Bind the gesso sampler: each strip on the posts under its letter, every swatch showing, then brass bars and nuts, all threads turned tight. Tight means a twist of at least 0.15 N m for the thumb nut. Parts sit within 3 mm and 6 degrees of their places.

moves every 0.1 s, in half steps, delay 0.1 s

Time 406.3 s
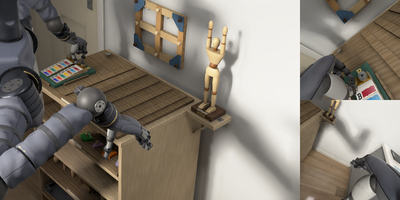C532 R489714530500600500584500554096t515488623i521606624m504606625r487607622l472604602e414693465 L431759748500600500415500448008t515470624i516439625m507456568r490460560l479460555e367645724

L502498499500608500500
L500500500500594500500i503517494m500500497r500499498l500499498
L500498500500556500500
L502498499m500500497r499499498l500499498
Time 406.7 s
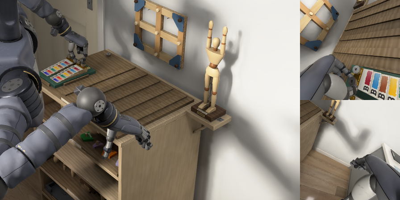C532 R489714530500600500584500554096t515488623i521606624m504606625r487607622l472604602e414693465 L431759748500600501401500511007t516469624i516439625m507456564r490459557l478459552e355658726

hold
L502498499499500498500
hold
hold
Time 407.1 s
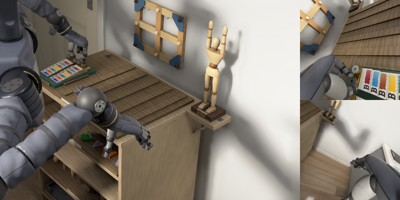C532 R489714530500600500584500554096t515488623i521606624m504606625r487607622l472604602e414693465 L431759748500600500401500511007t516469624i516439625m507456563r490458556l478459551e354659726

Lt500487496i502513496r500499500
L502498499498492501500t500496499i501504499
L500500500498456501500t500501500i500499500r500501500
L500500500500420500500t500502500i500498500r500501500
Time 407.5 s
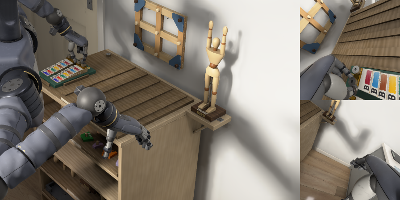C532 R489714530500600500584500554096t515488623i521606624m504606625r487607622l472604602e414693465 L431759748500600499400500497010t516471624i516438625m507456563r490458556l478459551e356656725

L500498500500402500500t500502500i499496500
L502498499500396500500t501502500
L500500500501392502500i500498500
L498502501501390502500
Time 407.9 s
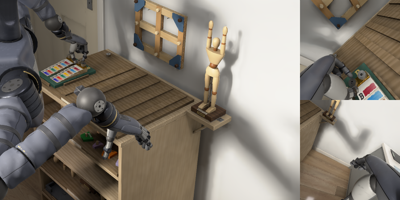C532 R489714529500600500584500554096t515488623i521606624m504606625r487607622l472604602e414693465 L431758748501600499431500428014t516474624i515434625m507456563r490459556l478459551e374641724

L496502501501390502500i500499500m500500501l500500501
L496502501501392502500
L496502499501424502500t499500500m500501505r500501502l500500503
L498500499501468502500m500501507r500501506l500501503
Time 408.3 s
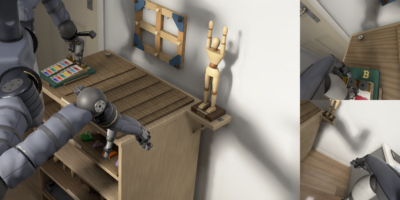C532 R489714530500600500584500554096t515488623i521606624m504606625r487607622l472604602e414693465 L431759748500600500497500400015t516474624i515433625m507456565r490459557l478459552e387643727

L498500501i500499500m499501507r500501505l501503504
Lm499499504l501502503
Lm500499503r500500502l501501503
Lm500500502r500500502
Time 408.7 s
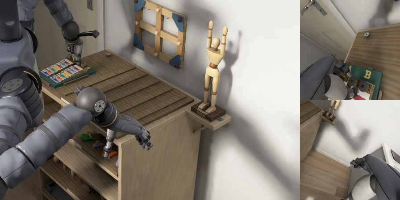C532 R489714530500600500584500554096t515488623i521606624m504606625r487607622l472604602e414693465 L430759748500600500500500400015t516474624i515432625m506457573r490460563l479462558e387644727

Lm500500502r500500502
L501500502m500500502r500500502l500500502
Lr500500502
Lr500500502
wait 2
Lt499496500i500505500
hold
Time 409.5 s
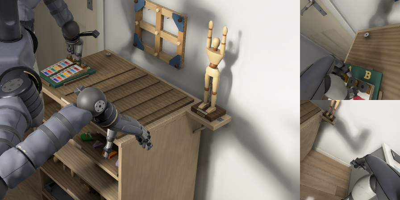C532 R489714530500600500584500554096t515488623i521606624m504606625r487607622l472604602e414693465 L430759748500600500499500400015t516474624i515432625m507457574r490460566l478462559e387644727

Lt500496500i500505500
L500500500500502500500t500501500i500505500
Lt500499500i500502500
L500500500500508500500t501491498i501508498m500500499r500500499l501499499
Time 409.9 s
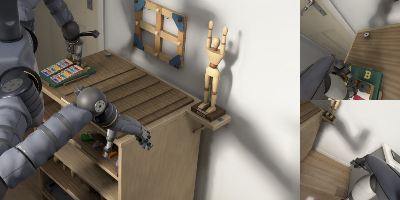C532 R489714530500600500584500554096t515488623i521606624m504606625r487607622l472604602e414693465 L430759748500600500499500400010t515472624i515438626m507457574r490460566l478462559e387644727

L501500502499546498500t502483495i503514494m500500497r500500497l501499498e483486491
L502500501499588498500t502480493i503518492l501500497
L502498501500606500500t502480493i503517493m500500497r500500497l501500497
L502498501502610499500t502479493i503517494m500500497r500500497
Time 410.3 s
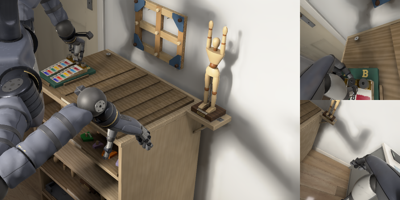C532 R489714529500600500584500554096t515488623i521606624m504606625r487607622l472604602e414693465 L431759748500600500456500410007t515470624i516440625m507456571r490460563l479461557e379641725

L502498501501610498500m500500497r500500497l500500498
L500498500500610500500t501480494m500500497r500500497l500500498
L500500500500610500500t501479493m500500497l500500498
L501500502500602500500i503518493m500500497r500499497l500499498
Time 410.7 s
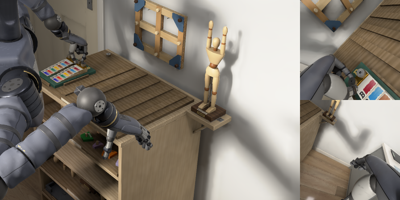C532 R489714530500600500584500554096t515488623i521606624m504606625r487607622l472604602e413693465 L431759748500600500404500472007t516469624i516439625m507456568r490460560l479461554e358652725

L501498502500564500500
L502500501500524500500t501481494m500500497l500499498
Lt500481494r500499499
hold
